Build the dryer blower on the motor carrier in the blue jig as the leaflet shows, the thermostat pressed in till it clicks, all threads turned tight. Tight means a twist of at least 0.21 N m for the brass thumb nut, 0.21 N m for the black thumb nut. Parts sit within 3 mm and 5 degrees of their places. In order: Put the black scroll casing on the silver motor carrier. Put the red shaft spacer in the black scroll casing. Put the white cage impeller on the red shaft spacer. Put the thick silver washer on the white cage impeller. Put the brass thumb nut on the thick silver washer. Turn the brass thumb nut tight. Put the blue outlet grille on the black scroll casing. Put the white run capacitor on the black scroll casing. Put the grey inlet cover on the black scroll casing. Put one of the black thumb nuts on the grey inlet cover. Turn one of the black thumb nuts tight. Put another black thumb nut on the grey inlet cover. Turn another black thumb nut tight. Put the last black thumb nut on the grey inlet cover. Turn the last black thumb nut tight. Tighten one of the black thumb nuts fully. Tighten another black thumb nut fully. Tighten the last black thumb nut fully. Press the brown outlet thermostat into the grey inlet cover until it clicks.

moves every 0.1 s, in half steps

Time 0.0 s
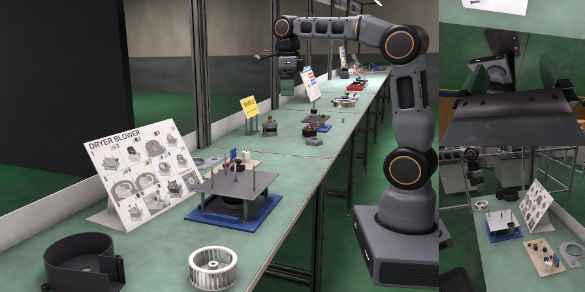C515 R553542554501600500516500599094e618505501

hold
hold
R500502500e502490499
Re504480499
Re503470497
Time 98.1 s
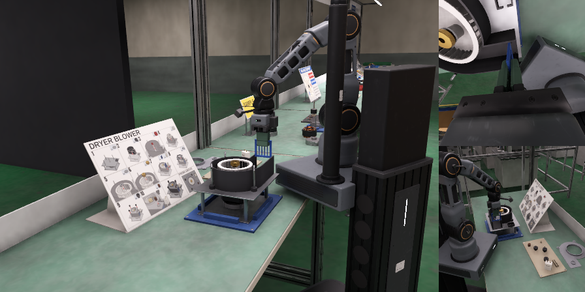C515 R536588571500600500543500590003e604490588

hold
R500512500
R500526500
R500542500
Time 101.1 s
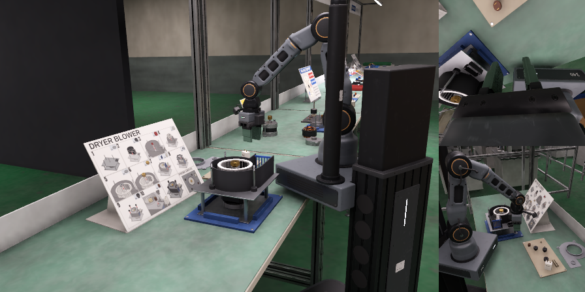C515 R529595617500600499573501568039e592491594

R492518611502516499500
R494518610502516499500
R495518612502516499500
R497516613502514499500
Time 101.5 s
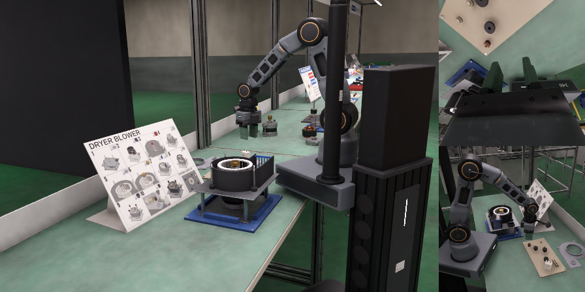C515 R528598640500600499581500559039e583495604

R496518614502514499500
R497520611503514501500
R497526607503512501500
R498544591502510499500
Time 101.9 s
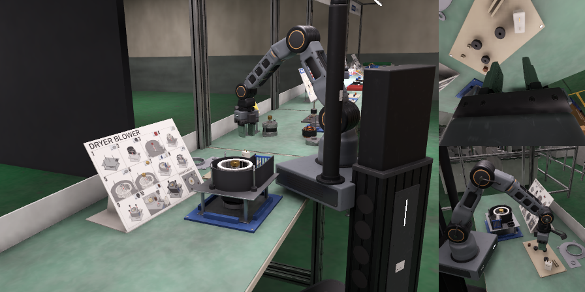C515 R527603664500600499586500551039e576501617

R496562571502508499500
R497564542502506499500
R498556518
R500536504
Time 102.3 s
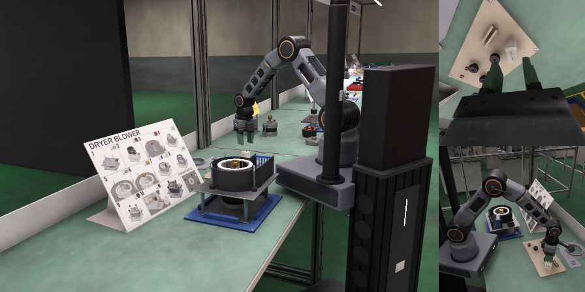C515 R527615674501600500588499547039e570509627

R501518502
hold
hold
hold
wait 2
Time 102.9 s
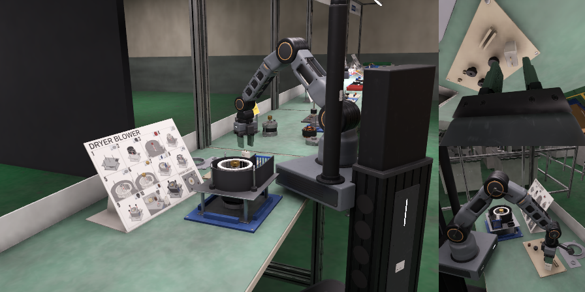C515 R527617674501600500588499547039e570510627

R499510498
R499520498
R500532500
R500538500498502501500
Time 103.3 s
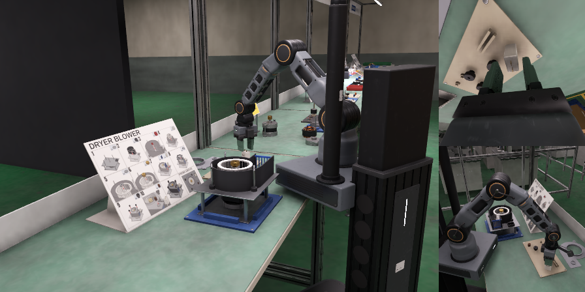C515 R527621674501600500588499547039e568512629

R500538500
R500530500
R500518500
R500508500
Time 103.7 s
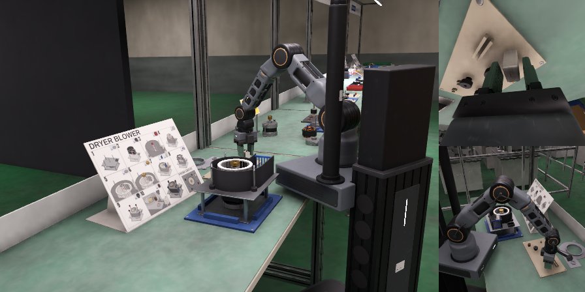C515 R527628673500600499589500546039e566515631

R500502500
hold
R500500500500500500461
hold
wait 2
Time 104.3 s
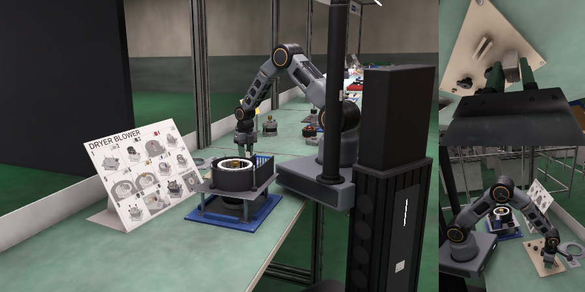C515 R527628673500600499589500546027e566516631

hold
hold
hold
hold
R500486500
